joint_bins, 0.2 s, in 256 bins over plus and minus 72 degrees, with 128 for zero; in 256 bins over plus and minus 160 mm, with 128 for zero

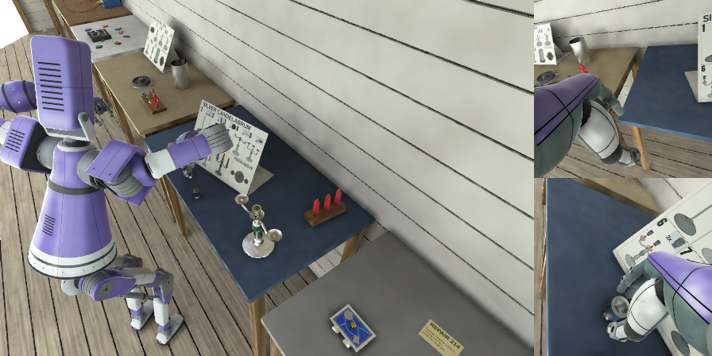R joints -48 137 44 131 30 -50 95, 430 -107 42, 0 0 -100, 94 35 0, 46, tips 15 16 124, 24 77 125, 6 78 125, -10 41 66. L joints 66 108 -29 139 91 -50 57, 381 264 252, 4 -34 -94, -100 -9 -1, 37, tips 15 -11 124, 15 -82 125, 6 -44 74, -10 -40 66. Torso joints 445. Base. Camera -386 -907 1035, 65 31 -70, 43 -90 -1

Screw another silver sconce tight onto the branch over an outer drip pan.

125 128 128 127 125 128 129 123 128 128 128 128 128 128 128 128 128 128 128 128 128 128 128 128 128 128 128 98 128 128 128 128 128 128 128 128 128 128 128 128 128 128 128 128
